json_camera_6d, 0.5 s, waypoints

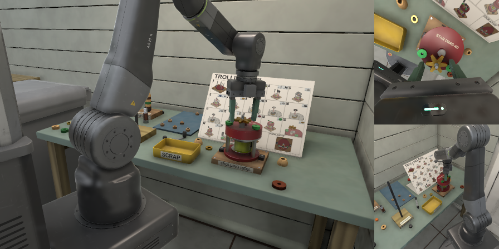R 181 -23 834, -2 94 33, 99 -3 15, 64. Base. Camera 417, 2 -94 -33
{"arm": {"position": [0.181, -0.023, 0.834], "rotation": [-0.151, -0.330, 0.932, 0.988, -0.031, 0.149], "gripper": 0.064}, "base": [0.000, 0.000, 0.000]}

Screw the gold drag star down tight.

{"arm": {"position": [0.181, -0.023, 0.834], "rotation": [-0.938, -0.131, 0.320, 0.345, -0.301, 0.889], "gripper": 0.064}, "base": [0.000, 0.000, 0.000]}
